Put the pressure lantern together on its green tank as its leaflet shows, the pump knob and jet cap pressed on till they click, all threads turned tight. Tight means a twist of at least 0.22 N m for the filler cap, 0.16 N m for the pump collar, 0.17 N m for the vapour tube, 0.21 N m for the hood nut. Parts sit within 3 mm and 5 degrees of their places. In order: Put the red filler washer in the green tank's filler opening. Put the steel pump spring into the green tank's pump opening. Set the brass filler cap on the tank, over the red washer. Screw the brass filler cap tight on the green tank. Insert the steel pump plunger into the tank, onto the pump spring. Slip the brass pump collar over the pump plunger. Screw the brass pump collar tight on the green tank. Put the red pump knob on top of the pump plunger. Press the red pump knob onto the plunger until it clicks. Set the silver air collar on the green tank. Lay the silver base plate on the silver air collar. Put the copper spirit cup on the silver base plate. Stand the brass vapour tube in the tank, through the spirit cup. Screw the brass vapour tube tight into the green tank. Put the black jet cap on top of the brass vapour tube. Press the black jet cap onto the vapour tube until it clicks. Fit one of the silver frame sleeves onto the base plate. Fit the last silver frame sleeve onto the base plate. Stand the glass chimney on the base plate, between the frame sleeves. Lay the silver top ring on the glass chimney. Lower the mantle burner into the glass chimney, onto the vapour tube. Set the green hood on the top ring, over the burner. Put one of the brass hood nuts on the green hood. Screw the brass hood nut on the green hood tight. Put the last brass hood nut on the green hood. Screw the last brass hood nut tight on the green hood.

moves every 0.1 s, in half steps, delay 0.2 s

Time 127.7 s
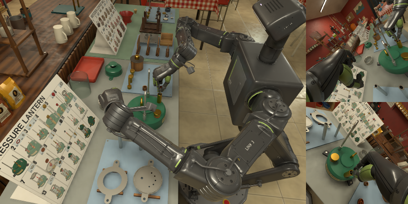C545 R513665437496600500404496474000t516536624i516552626m506545563r490543556l478542551e546624521 L471639381488593536529538412028t516483607i516424608m506456574r490460566l479461559e544621307

hold
Rt500510497i501495498
Rt500505498i500498499
Rt500499500i500501500
Rt501498500i500503501
Rt500497500i499505501
Rt500490499i498517500m500499503r500498502l500499502
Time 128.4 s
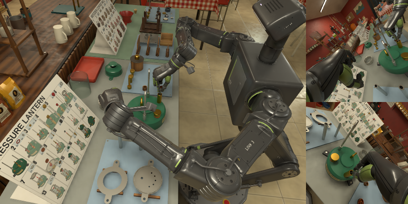C545 R513665437496600500404496474000t515534625i517552626m506545563r490543556l478542551e546624521 L471639381488593536529538412028t516483607i516424608m506456574r490460566l479461559e544621307

Rt500479499i498524499m500499507r500499503l500499503
Rt500485500i499522499m500499507r500498507l501498506
Rt500493500i500511499m500500503l501499503
Rm500500504r500500503l501498503
Rm500500504r500500502l501499503
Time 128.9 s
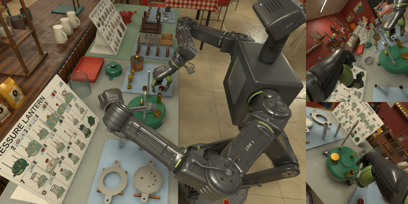C545 R513665437496600500404496474029t515516624i515577626m506543570r490541561l478540555e546624521 L471639381488593536529538412028t516483607i516424608m506456574r490460566l479461559e544621307

Rr500500502
Rr500500502l500500502
R502476504r500500502
R502444506l500500501
R512450529500504500500
